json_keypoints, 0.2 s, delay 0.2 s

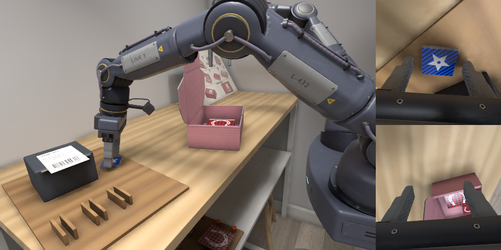R 530 -269 221, -3 20 -98, -100 2 4, 70. L 667 275 32, 18 10 -98, -48 88 0, 70. Base. Camera 227 693 303, 42 -85 -33, -91 -42 -6
{"right": {"points": [533.5, -292.9, 338.4, 574.9, -269.2, 219.3, 484.6, -267.8, 222.5]}, "left": {"points": [645.0, 263.2, 149.0, 645.6, 314.5, 31.6, 688.6, 235.7, 31.7]}, "base": [0.0, 0.0, 0.000]}

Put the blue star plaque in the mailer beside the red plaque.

{"right": {"points": [532.6, -292.9, 338.8, 574.0, -269.2, 219.8, 483.7, -267.9, 223.0]}, "left": {"points": [646.3, 264.2, 142.2, 656.4, 298.0, 24.9, 680.2, 254.3, 24.9]}, "base": [0.1, 0.0, 0.000]}
